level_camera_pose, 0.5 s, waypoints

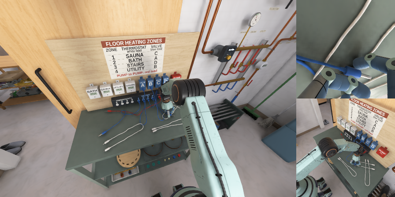R 180 683 555, 23 96 -14, 82 -27 -50, 33, tips 0 28 102, 19 11 133, -19 11 133. Base. Camera 685, 0 66 75, 100 0 0
R545671389523596486582473450033t500500500i500500500m500500500 B500500500

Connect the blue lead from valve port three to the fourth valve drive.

R545671389523596486582473450006i485491496m515491496
